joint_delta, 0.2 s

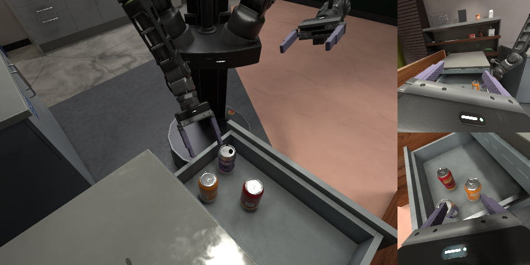R joints -8 49 4 123 10 -26 141, 541 6 169, 56 34 -75, 51 -86 0, 96. L joints -29 -24 -87 144 63 60 8, 389 286 438, 81 -58 -7, -57 -75 -34, 110. Torso joints 535. Camera 967 33 729, -66 -7 -75, -5 100 -5

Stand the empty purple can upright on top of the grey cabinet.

R459513512550543434500500 L502500502500500500500500
